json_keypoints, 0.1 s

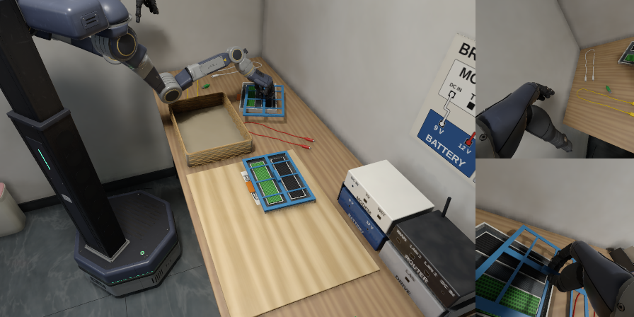R 568 -505 67, 8 -7 -99, 34 -94 9, 6, tips 14 36 124, 24 57 126, 6 58 125, -10 43 56, -22 42 51. L 487 23 357, 0 0 -100, -100 0 0, 96, tips 15 12 123, 21 -106 124, 4 -106 125, -13 -107 122, -28 -104 102. Base. Camera -559 -964 804, 65 34 -68, 46 -89 0
{"right": {"points": [557.8, -496.9, 186.7, 563.0, -492.6, 66.1, 572.1, -517.3, 68.5], "thumb": [14.4, 35.9, 124.3], "index": [23.6, 56.8, 125.9], "middle": [5.9, 57.9, 124.8], "ring": [-10.4, 43.0, 55.7], "little": [-21.8, 41.6, 50.9]}, "left": {"points": [487.3, 22.6, 477.2, 429.1, 22.9, 357.3, 545.1, 22.9, 357.1], "thumb": [15.0, 12.0, 123.1], "index": [21.1, -105.7, 124.2], "middle": [4.0, -106.2, 125.3], "ring": [-12.5, -106.9, 121.5], "little": [-28.1, -104.4, 102.2]}, "base": [0.0, 0.0, 0.000]}

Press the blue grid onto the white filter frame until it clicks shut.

{"right": {"points": [591.2, -460.1, 180.4, 597.7, -459.1, 60.1, 604.6, -477.8, 62.0], "thumb": [17.4, 58.0, 116.3], "index": [21.1, 43.9, 120.8], "middle": [5.6, 48.6, 120.4], "ring": [-10.6, 43.4, 55.5], "little": [-21.4, 41.6, 50.9]}, "left": {"points": [487.6, 22.9, 477.0, 429.2, 23.1, 357.2, 545.2, 23.1, 356.9]}}
